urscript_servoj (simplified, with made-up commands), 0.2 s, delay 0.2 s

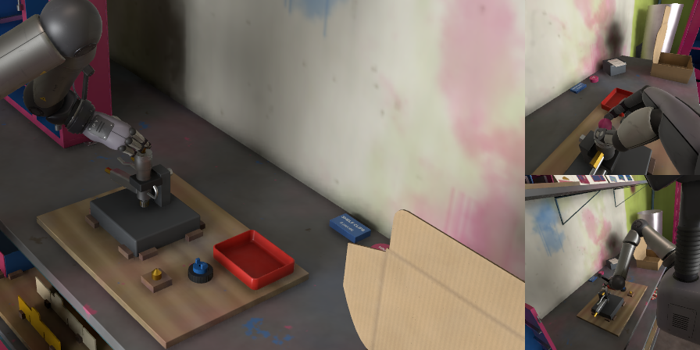R joints 128 25 37 131 53 87 27, 487 -139 202, 75 10 -66, 13 -99 0, 6, tips 12 25 104, 13 51 105, 6 37 56, -8 34 51. Torso joints 824. Base. Camera -291 -1358 1003, 57 64 -51, 76 -64 4
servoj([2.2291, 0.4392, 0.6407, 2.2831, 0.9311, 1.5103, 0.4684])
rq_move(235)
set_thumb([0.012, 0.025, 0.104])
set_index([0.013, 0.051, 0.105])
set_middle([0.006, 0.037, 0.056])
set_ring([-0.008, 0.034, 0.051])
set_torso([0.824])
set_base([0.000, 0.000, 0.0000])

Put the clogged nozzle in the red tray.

servoj([2.3332, 0.6052, 0.4951, 2.2545, 0.8181, 1.3766, 0.3268])
rq_move(255)
set_thumb([0.013, 0.033, 0.102])
set_index([0.014, 0.043, 0.103])
set_middle([0.006, 0.038, 0.053])
set_ring([-0.008, 0.035, 0.048])
set_base([0.000, 0.000, -0.0003])
